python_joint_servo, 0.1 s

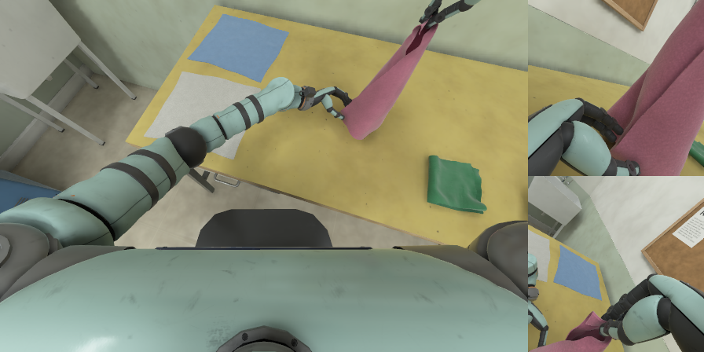R joints 70 105 -45 121 117 -50 23, 474 -282 1130, 22 14 -97, 82 51 26, 0, tips 13 32 105, 18 42 105, 3 39 104. L joints 62 2 -52 55 117 -37 18, 479 -243 887, -51 -79 -34, -84 55 0, 35, tips 12 -16 105, 18 -63 105, 4 -63 105. Torso joints 229. Base. Head 0 63. Camera 126 -2 1325, 32 0 -95, 0 -100 0
right.servo_j([1.225, 1.838, -0.792, 2.117, 2.049, -0.878, 0.401])
right.gripper.move(0.000)
right.move_thumb(0.013, 0.032, 0.105)
right.move_index(0.018, 0.042, 0.105)
right.move_middle(0.003, 0.039, 0.104)
left.servo_j([1.085, 0.032, -0.901, 0.961, 2.037, -0.644, 0.316])
left.gripper.move(0.035)
left.move_thumb(0.012, -0.016, 0.105)
left.move_index(0.018, -0.063, 0.105)
left.move_middle(0.004, -0.063, 0.105)
torso.move(0.229)
base.move(0.000, 0.000, 0.000)
head.move(-0.001, 1.100)

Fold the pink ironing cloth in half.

right.move_thumb(0.017, 0.068, 0.084)
right.move_index(0.015, 0.019, 0.092)
right.move_middle(0.004, 0.031, 0.098)
left.servo_j([1.084, 0.033, -0.903, 0.965, 2.034, -0.641, 0.319])
left.gripper.move(0.025)
left.move_thumb(0.012, -0.023, 0.105)
left.move_index(0.018, -0.058, 0.105)
left.move_middle(0.004, -0.058, 0.105)
head.move(-0.002, 1.099)
